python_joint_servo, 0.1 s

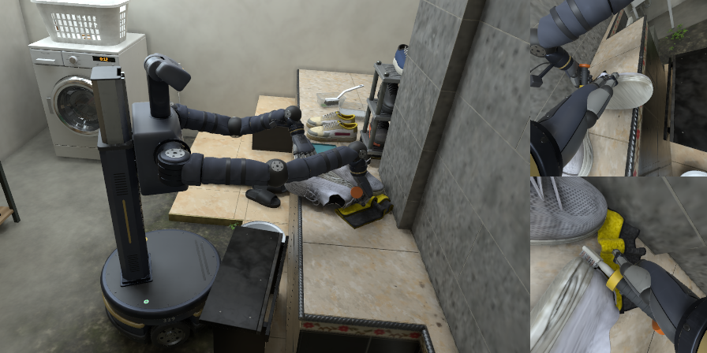R joints 86 17 -61 27 51 -90 28, 711 -301 705, -40 6 -91, 83 -39 -39, 0, tips 65 96 78, 21 41 88, 5 38 82, -11 37 75, -29 42 56. L joints 71 5 -49 73 76 -81 -24, 573 -88 755, -1 -9 -100, -17 98 -8, 29, tips 55 -104 74, 27 -143 97, 4 -153 102, -17 -145 98, -40 -123 85. Torso joints 398. Base. Camera -11 -1355 1564, 28 80 -53, 95 -29 6
right.servo_j([1.501, 0.302, -1.063, 0.479, 0.896, -1.569, 0.493])
right.gripper.move(0.000)
right.move_thumb(0.065, 0.096, 0.078)
right.move_index(0.021, 0.041, 0.088)
right.move_middle(0.005, 0.038, 0.082)
right.move_ring(-0.011, 0.037, 0.075)
right.move_little(-0.029, 0.042, 0.056)
left.servo_j([1.235, 0.091, -0.848, 1.267, 1.327, -1.421, -0.427])
left.gripper.move(0.029)
left.move_thumb(0.055, -0.104, 0.074)
left.move_index(0.027, -0.143, 0.097)
left.move_middle(0.004, -0.153, 0.102)
left.move_ring(-0.017, -0.145, 0.098)
left.move_little(-0.040, -0.123, 0.085)
torso.move(0.398)
base.move(0.000, 0.000, 0.000)

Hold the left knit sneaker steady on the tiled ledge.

right.servo_j([1.503, 0.309, -1.065, 0.500, 0.894, -1.576, 0.480])
right.move_thumb(0.064, 0.095, 0.080)
right.move_index(0.021, 0.039, 0.080)
right.move_middle(0.005, 0.038, 0.075)
right.move_ring(-0.011, 0.037, 0.069)
right.move_little(-0.029, 0.042, 0.055)
left.servo_j([1.244, 0.079, -0.866, 1.237, 1.326, -1.448, -0.429])
left.gripper.move(0.027)
left.move_index(0.027, -0.141, 0.100)
left.move_middle(0.004, -0.151, 0.105)
left.move_ring(-0.017, -0.136, 0.106)
